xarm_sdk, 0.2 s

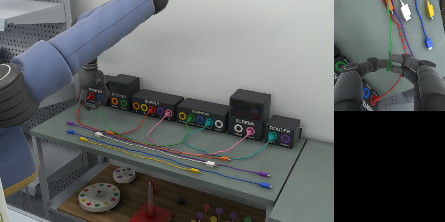R 650 148 69, 0 -2 -100, -94 34 0, 3, tips 0 -14 158, 15 10 160, -15 13 161. Base. Camera -396 -1181 824, 68 60 -42, 65 -76 -2
arm.set_servo_cartesian([650.4, 147.7, 69.0, -179.9, -0.9, -110.2])
arm.set_gripper_position(16)
arm.move_thumb(0.0, -13.9, 158.5)
arm.move_index(15.2, 9.9, 160.1)
arm.move_middle(-15.2, 13.0, 160.8)
base.move(0.0, 0.0, 0.0)

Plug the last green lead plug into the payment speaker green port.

arm.set_servo_cartesian([659.8, 143.4, 70.9, -179.9, -1.4, -119.2])
arm.set_gripper_position(0)
arm.move_thumb(0.0, 8.6, 142.4)
arm.move_index(15.2, -7.7, 148.1)
arm.move_middle(-15.2, -7.5, 148.4)
base.move(0.1, 0.0, 0.0)
